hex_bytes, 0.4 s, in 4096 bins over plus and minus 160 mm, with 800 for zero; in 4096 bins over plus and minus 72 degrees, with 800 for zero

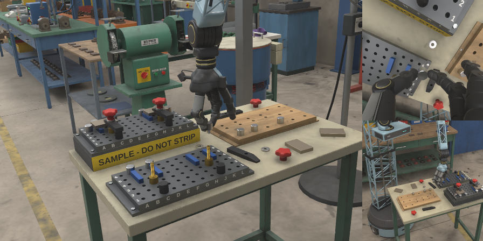R 58 460 1199, 0 100 0, 61 0 80, 20, tips 0 -22 175, 30 97 175, 0 20 177, -30 96 176. Camera 570, -2 35 94, 100 6 0

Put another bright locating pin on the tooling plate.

9094399838048018B1F838008008008007E380B800800800800800800
